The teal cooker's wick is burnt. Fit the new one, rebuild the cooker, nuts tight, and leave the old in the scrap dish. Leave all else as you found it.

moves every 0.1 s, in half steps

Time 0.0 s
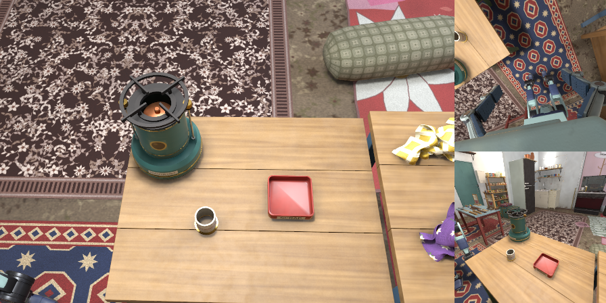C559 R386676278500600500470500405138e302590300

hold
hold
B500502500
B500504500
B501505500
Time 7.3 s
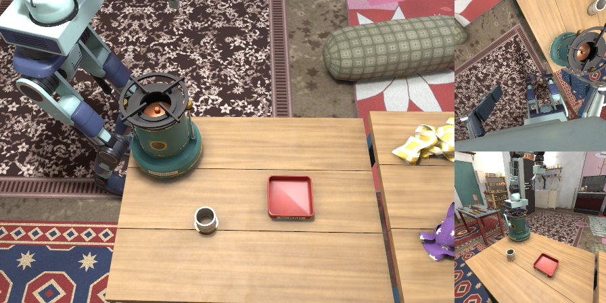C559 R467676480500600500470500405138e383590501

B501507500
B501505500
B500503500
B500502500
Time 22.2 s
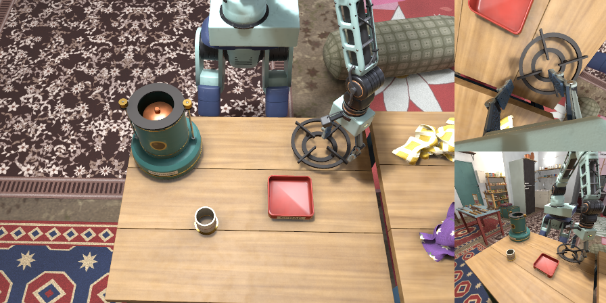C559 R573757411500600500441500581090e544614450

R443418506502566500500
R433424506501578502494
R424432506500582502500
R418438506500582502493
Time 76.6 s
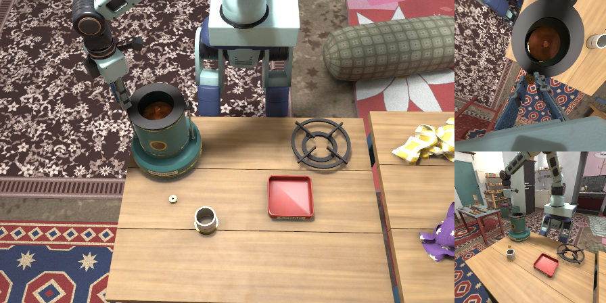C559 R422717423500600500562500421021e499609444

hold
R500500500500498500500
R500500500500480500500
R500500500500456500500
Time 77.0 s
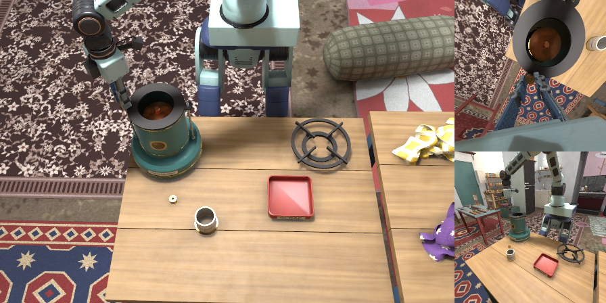C559 R422717423500600500567500426020e499608445

R500500500500428500500
R500500500500404500500
R500500500500394498500
R500500500500392498500
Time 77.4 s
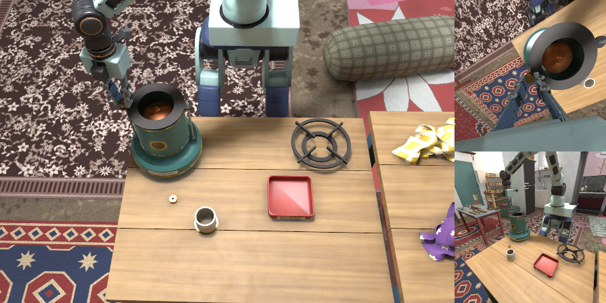C559 R422717423499600500596501473020e495604450

R500500500498390500500
R500500500499390498500
R500500500500390498500
R500500500500392498500
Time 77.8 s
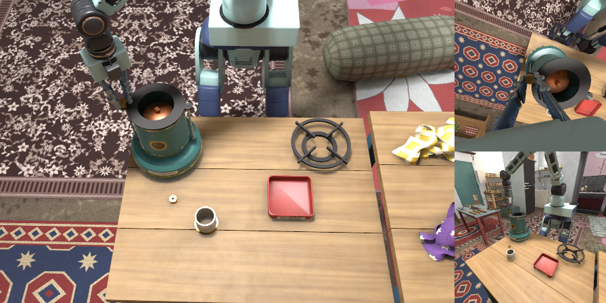C559 R422717423499600500578500562020e490601457

R500500500500392498500
R500498502500390498500
R500498502500390498500
R500498502500390498500
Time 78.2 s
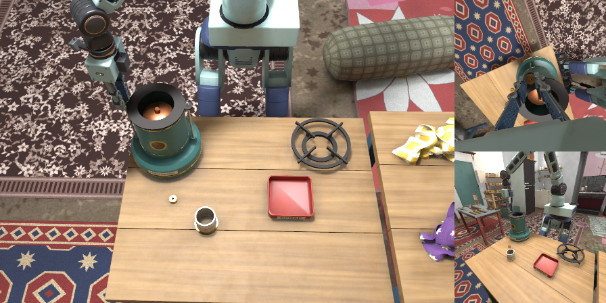C559 R422717423499600500517500599020e486599462

R500498502500392498500
R500498502500390498500
R500498502500392498500
R500498502500390498500
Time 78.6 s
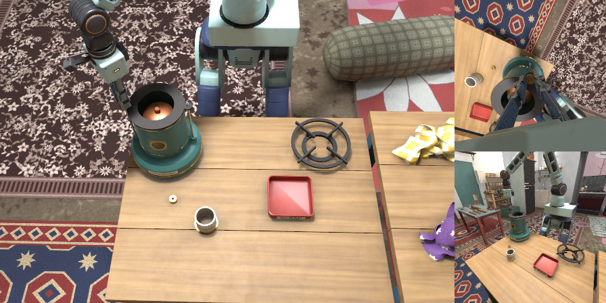C559 R422717423500600500431500572020e482598466

R500498502500392498500
R497498503500392500500
R497498503500390500500
R497498503500390500500
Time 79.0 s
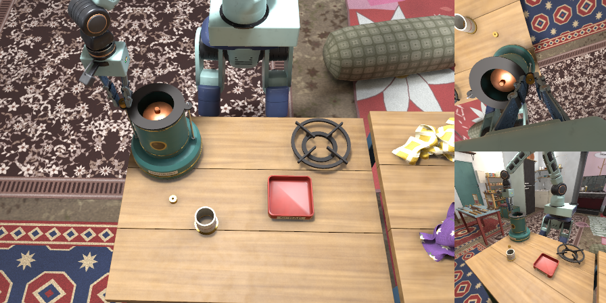C559 R422717423500600500400500498020e479597470

R497498503500390500500
R497498503502392500500
R497498503502392500500
R497498503500390500500
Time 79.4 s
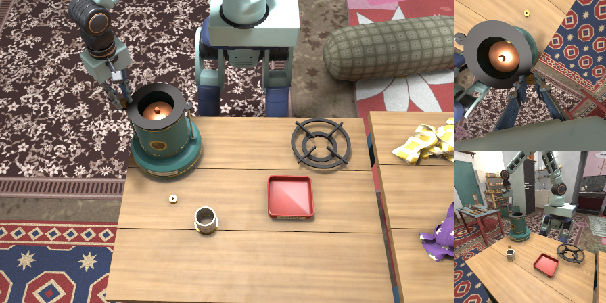C559 R423717423500600500435500424020e476597473

R495498503500392498500
R495498503502390500500
R495498503500392500500
R495498503500392500500
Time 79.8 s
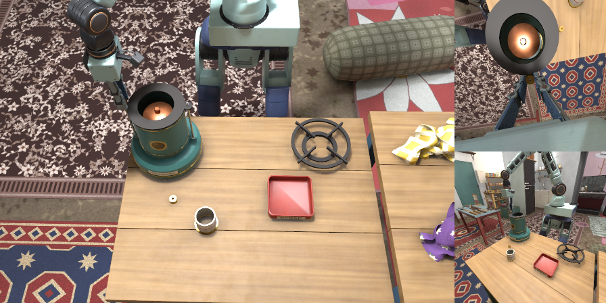C559 R423717423500600500513500401020e472597476

R495498503500410500500
R495498503500432500500
R495498503500460500500
hold
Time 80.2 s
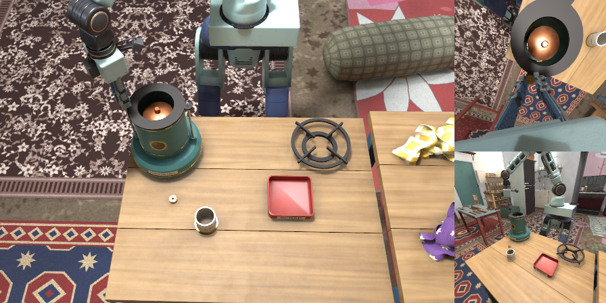C559 R423717423500600500561500421020e470597478

hold
R500500500500500500500
hold
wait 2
R500500502500502500513
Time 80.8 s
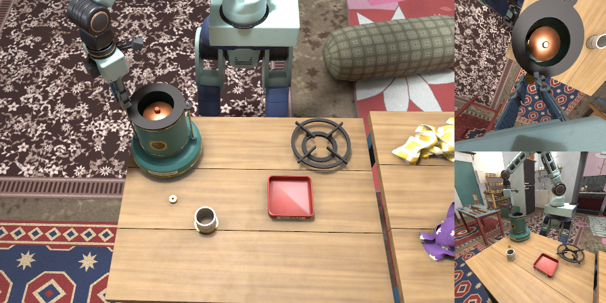C559 R423717423500600500563500422020e470597478

hold
R500500500
hold
hold
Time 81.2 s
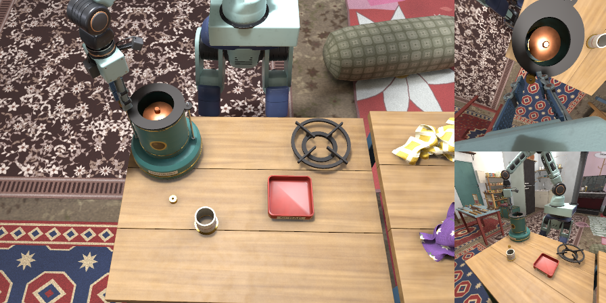C559 R422717423500600500562500421033e470597478

R500500500500514500500
R498498501500538500500
R498498501500568500500
R498500500500594500500
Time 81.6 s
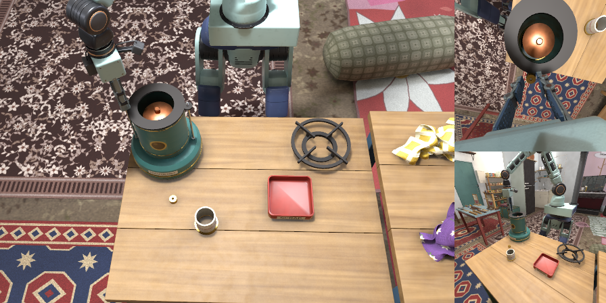C559 R422716423500600500537500407034e471597477

R500500498501606502500
R500500500501610502500
R500500500500608500500
R500500500500608500500
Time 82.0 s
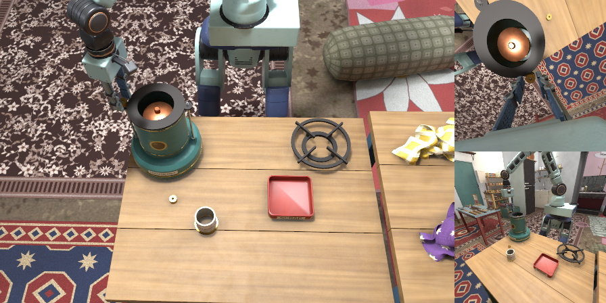C559 R422716423500600500458500409034e475597474

R500500500500610500500
R502500500500608500500
R500500500500610500500
R500502500500610500500
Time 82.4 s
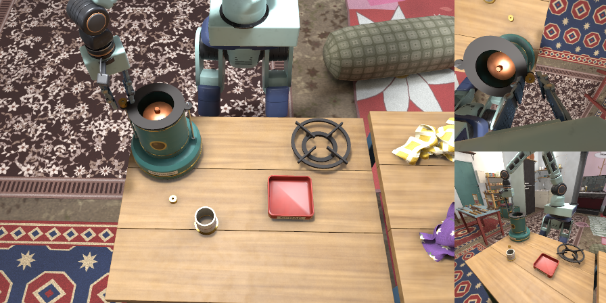C559 R422716423500600500405500470034e477597471

R500502500500610502500
R500500500501610502500
R500498500500610500500
R500500500500610500500
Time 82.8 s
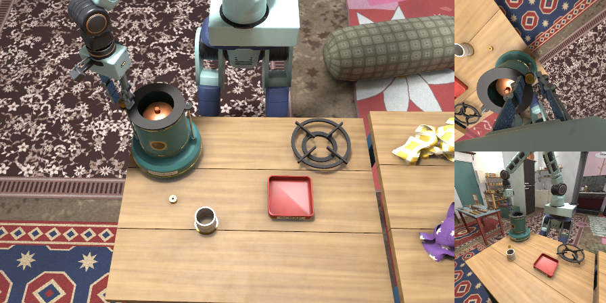C559 R422717423500600500409499542034e481598468

R500500500500610500500
R500500498500610500500
R502500500500610500500
R502502500500608500500
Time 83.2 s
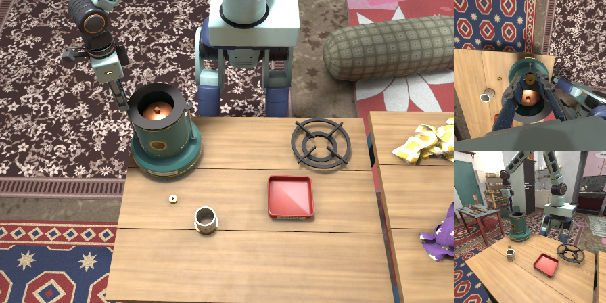C559 R422716423500600500480500598034e484598464

R500500500500608500500
R500500500500608500500
R500500500500610500500
R500502500502610500500
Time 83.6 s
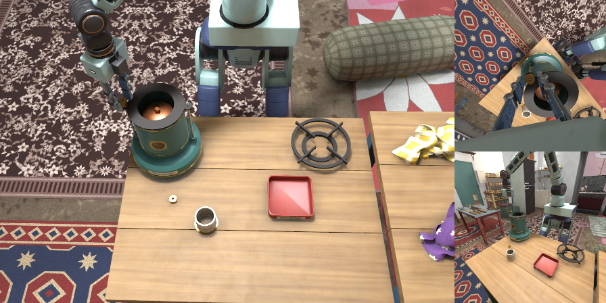C559 R422716423500600500551500586034e488600459

R500500500502608500500
R502500499500608500500e526514471
R500500500500610500500
R500500500502608500500
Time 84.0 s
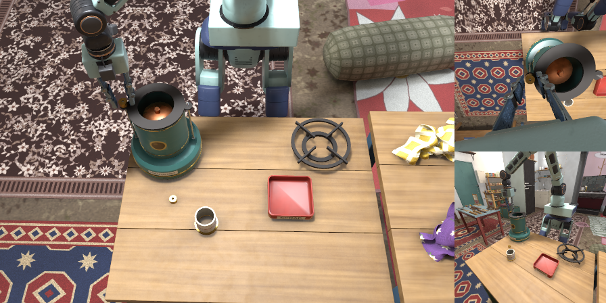C559 R422717423500600500600500509033e492603453

R500500500502606500500
R500502500500610502500
R500502500500596502500
R500500500500576500500
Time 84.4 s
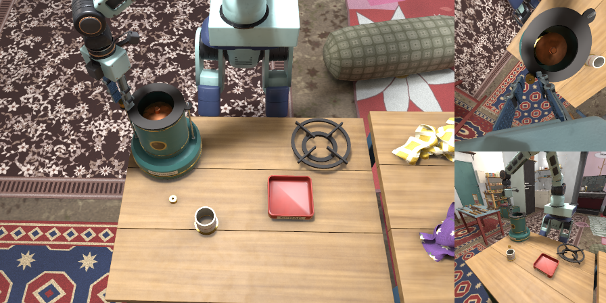C559 R422717423500600500582500442034e497606447

R500500500500546500500
hold
R500500500502502500500
R500500500500500498467
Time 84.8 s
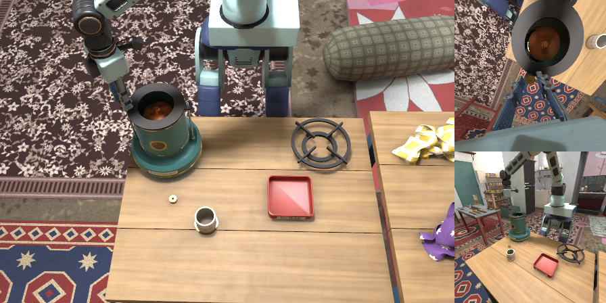C559 R422716423499600500562500422034e499608445

hold
R500500500500500500500
R500500500
hold
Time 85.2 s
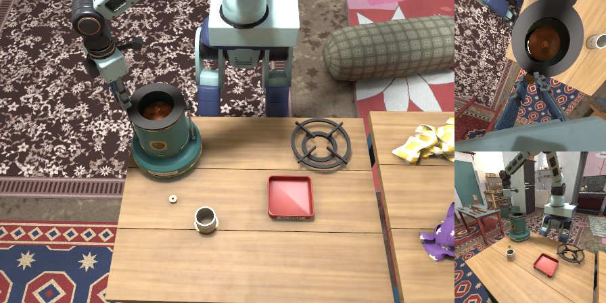C559 R422717423500600500562500421021e498608445

hold
hold
R500500500500484500500
R500500500500460500500
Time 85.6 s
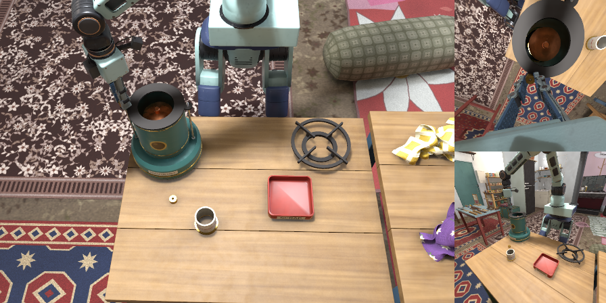C559 R422717423500600500566500425020e498608445

R500500500500434500500
R500500500500408500500
R500500500500396500500
R500500500498392500500
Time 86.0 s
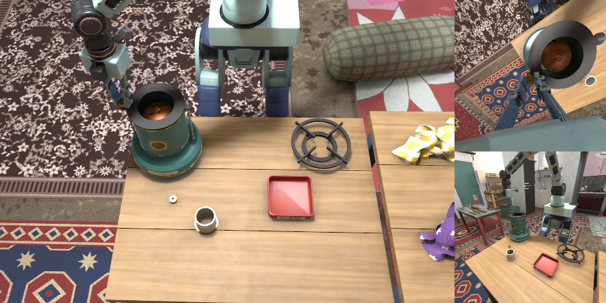C559 R422717423500600501598500479020e494604451

R500500500498390500500
R500498500498392500500
R500498500498392500500
R500498500500390498500
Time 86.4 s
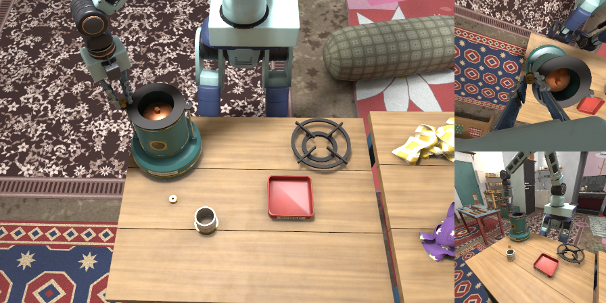C559 R422717423499600500581500558020e490601457

R500498500500392498500
R500498500499392498500
R500498500500392498500
R500498502500390498500
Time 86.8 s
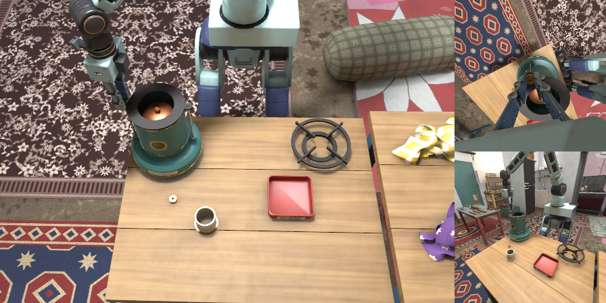C559 R422717423500600500512500599020e486599462

R500498502500390498500
R500498502500390500500
R500498502500392500500
R500498502500392498500
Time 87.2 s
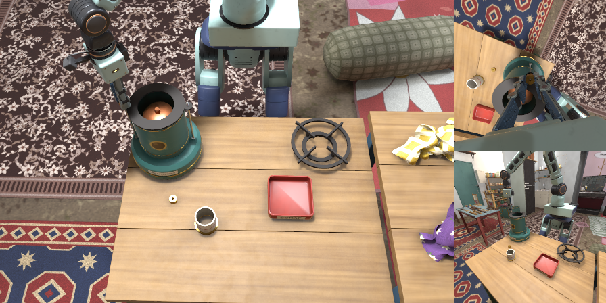C559 R422717423499600500442500582020e482598466

R500498502500390498500
R500498502500392500500
R498498501500390500500
R498498501500390498500
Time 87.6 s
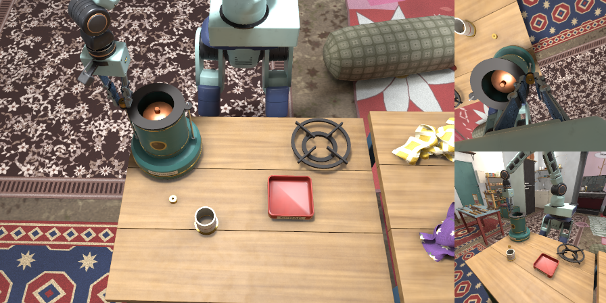C559 R422717423500600500400500502020e479597470

R497498503500390500500
R497498503500390500500
R497498503502392500500
R497498503502392500500
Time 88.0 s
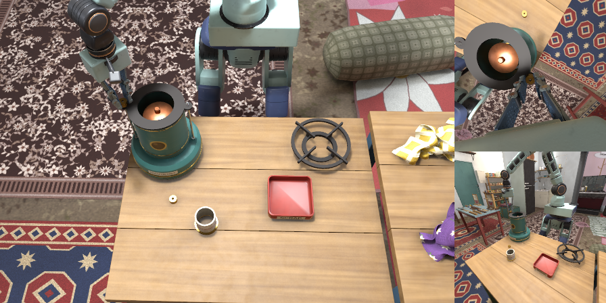C559 R422717423500600500424500435020e476597473

R497498503500390500500
R497498503500390500500
R495498503502392500500
R495498503502390500500
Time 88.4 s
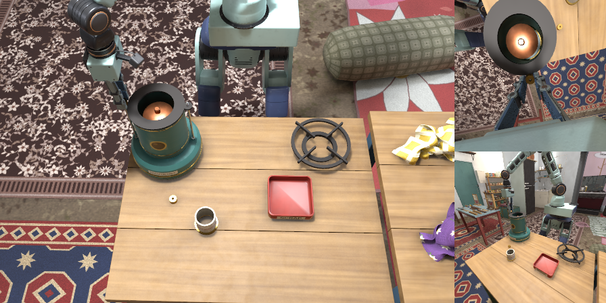C559 R423717423500600500508500400020e473597476

R495498503502404500500
R495498503502424500500
R495498503502454500500
R496498501502482500500
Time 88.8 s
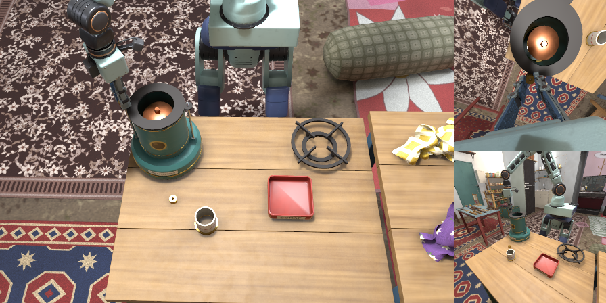C559 R423717423500600500561500421020e470597479

hold
hold
R500500500500500500500
hold
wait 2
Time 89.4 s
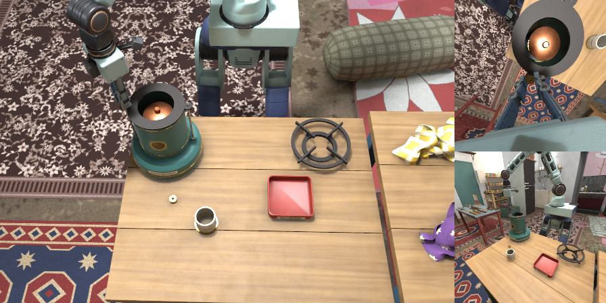C559 R423717423500600500563500422020e470598479

R500500500500500500513
hold
hold
R500500500
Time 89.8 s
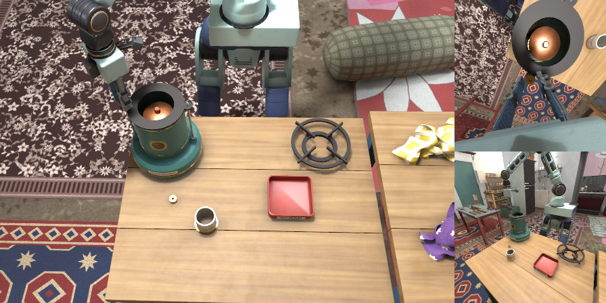C559 R423717423500600500563500422033e470598479

R500500500500504500500
R498500501500524500500
R498498501500548500500
R500498500500576500500
